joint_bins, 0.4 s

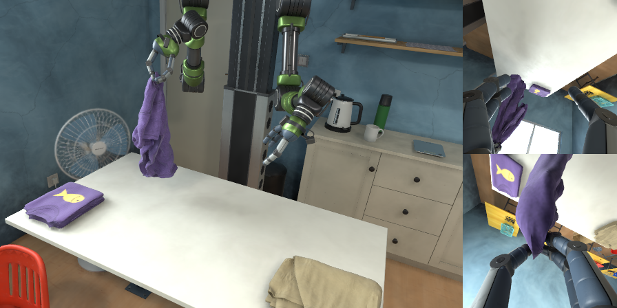R joints -31 15 130 -56 -103 -117, 539 -95 527, 50 0 -87, -46 85 -27, 0, tips 0 -7 146, 12 6 147, -12 3 147. L joints 29 16 100 31 -88 -170, 554 339 367, 0 -57 -82, 94 28 -20, 92, tips 0 55 146, 12 -54 146, -12 -54 146. Torso joints 838. Base. Camera 1487 611 798, -83 -36 -42, -42 90 7

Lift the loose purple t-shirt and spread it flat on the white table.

128 128 128 128 128 128 1 128 128 128 128 128 128 128 128 128 125 128 123 135 126 150 115 128 115 128 128 141 128 128 141 128 128 128 128 128
